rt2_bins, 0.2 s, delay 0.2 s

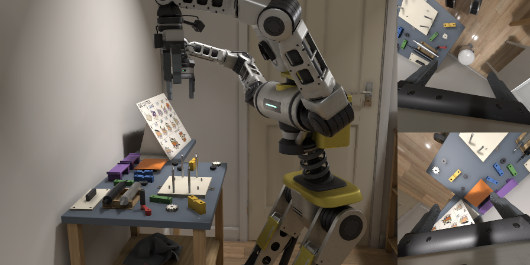R 288 -482 311, 4 5 -100, 87 50 5, 110. L 439 80 433, 0 0 -100, 0 100 0, 110. Base. Camera 653 1114 511, -26 -94 -21, -96 27 -2

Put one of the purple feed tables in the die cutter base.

0 134 140 102 130 132 119 0 128 128 128 128 128 128 0 128 128 128
